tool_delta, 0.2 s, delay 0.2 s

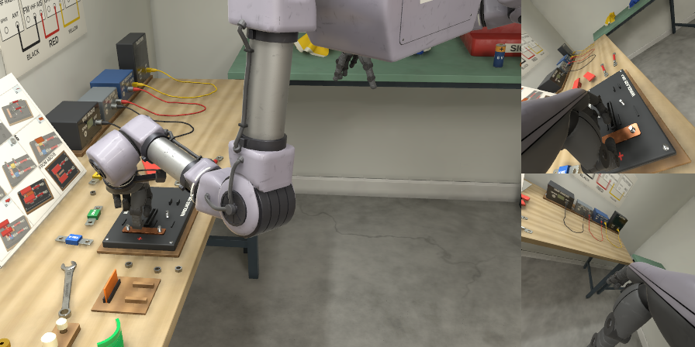R 243 538 1591, 0 100 0, -71 0 70, 96, tips 15 -12 123, 26 105 124, 5 106 125, -16 106 122, -40 102 103. L -263 658 1076, 1 100 -3, 5 -3 -100, 12, tips 15 -27 109, 23 -65 110, 5 -44 73, -11 -40 66, -27 -38 59. Base. Camera 704, -1 46 89, 100 3 0

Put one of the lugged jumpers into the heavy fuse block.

R500500500 L499500486503499500498t500499499i500501500m500500501r500501500l500500501 B500500500
